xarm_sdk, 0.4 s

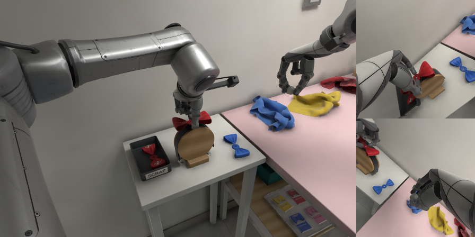R 495 -369 219, 0 0 -100, 100 5 0, 13, tips 16 35 134, 25 64 136, 7 65 136, -11 46 62. L 599 -95 152, 0 0 -100, -97 25 0, 7, tips 17 -34 122, 18 -68 123, 7 -47 73, -11 -45 65. Base. Camera 145 166 520, 75 -36 -56, -48 -88 -7
right.set_servo_cartesian([495.1, -368.5, 219.1, -179.9, 0.1, 93.1])
right.set_gripper_position(108)
right.move_thumb(16.0, 35.5, 134.4)
right.move_index(25.5, 64.4, 135.7)
right.move_middle(7.1, 65.3, 135.6)
right.move_ring(-11.2, 45.6, 62.0)
left.set_servo_cartesian([599.5, -94.8, 151.6, -179.9, -0.1, -104.5])
left.set_gripper_position(60)
left.move_thumb(16.9, -33.9, 122.3)
left.move_index(18.2, -67.7, 123.1)
left.move_middle(7.0, -47.1, 72.8)
left.move_ring(-10.8, -45.3, 64.9)
base.move(0.0, 0.0, 0.0)

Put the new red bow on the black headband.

right.set_servo_cartesian([495.2, -368.3, 219.2, -179.9, 0.1, 93.1])
right.set_gripper_position(0)
right.move_thumb(16.1, 42.9, 132.4)
right.move_index(24.7, 60.5, 134.6)
right.move_middle(6.9, 60.7, 133.7)
right.move_ring(-11.1, 45.8, 62.7)
left.set_servo_cartesian([600.4, -94.4, 143.5, -179.8, -0.1, -104.5])
left.set_gripper_position(72)
left.move_thumb(16.9, -32.9, 122.1)
left.move_index(18.2, -68.7, 123.0)
left.move_middle(7.0, -47.1, 72.9)
left.move_ring(-10.8, -45.2, 65.0)
